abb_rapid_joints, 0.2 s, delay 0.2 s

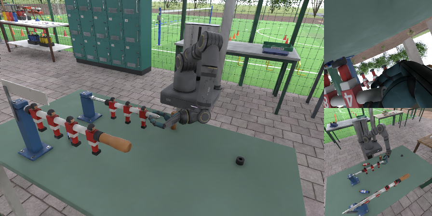R joints -47 50 -13 113 -91 81 53, 464 21 123, 11 -97 22, 96 6 -26, 21, tips 12 19 104, 18 53 105, 4 52 105. Torso joints 539. Base. Camera 1080 378 560, -78 -40 -48, -47 88 3
MoveAbsJ [-47.2,49.7,-12.6,113.5,-90.5,80.8,53.2], vmax, fine, tool0;
g_MoveTo 21.1;
Set_thumb [11.6,18.8,104.3];
Set_index [17.9,53.4,105.4];
Set_middle [3.5,51.7,105.3];
Set_torso [539.4];
Set_base [0.0,0.0,0.0];

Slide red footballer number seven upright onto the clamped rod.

MoveAbsJ [-45.6,40.8,-11.4,113.4,-87.3,76.7,50.0], vmax, fine, tool0;
g_MoveTo 45.5;
Set_thumb [12.7,9.3,104.4];
Set_index [17.9,67.7,105.4];
Set_middle [3.5,68.1,105.3];
